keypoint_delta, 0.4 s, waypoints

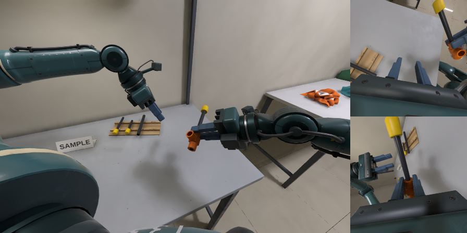R 67 255 268, -78 49 39, 53 85 -1, 22. L -57 247 356, 46 88 6, 31 -9 -95, 36. Base. Camera 449, 0 58 81, 100 0 0

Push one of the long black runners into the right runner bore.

R496505518511513505482478494 L472529536439529515498496515 B500500500
